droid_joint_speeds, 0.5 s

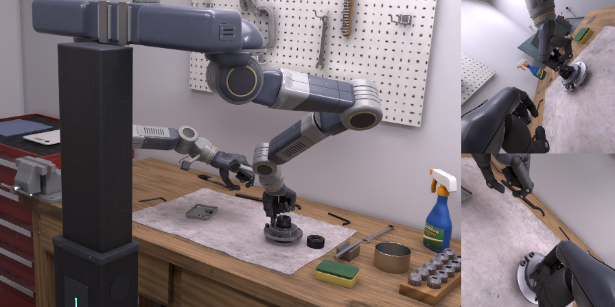R joints 36 76 -137 105 10 -53 107, 421 -121 65, 0 0 -100, 99 16 0, 0, tips 21 44 80, 17 52 125, 6 43 74, -10 40 66, -22 39 60. L joints 57 34 -90 81 91 -38 -87, 502 38 101, 40 -32 -86, -15 90 -40, 9, tips 18 -30 106, 18 -64 108, 6 -44 74, -10 -40 66, -21 -39 60. Torso joints 788. Base. Camera -932 -956 677, 78 57 -26, 60 -80 4

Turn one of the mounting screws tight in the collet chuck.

[0.01, 0.44, -0.24, -0.42, -0.55, 1.95, -0.77, 1.00, 0.000, 0.000, 0.000, 0.001, -0.009, -0.002, 0.000, 0.000, 0.000, 0.000, 0.000, 0.000, 0.000, 0.000, 0.000, 0.01, 0.00, -0.01, 0.01, -0.01, 0.00, 0.01, 0.91, 0.000, 0.000, 0.000, 0.000, 0.000, 0.000, 0.000, 0.000, 0.000, 0.000, 0.000, 0.000, 0.000, 0.000, 0.000, -0.001, 0.000, 0.000, 0.000]
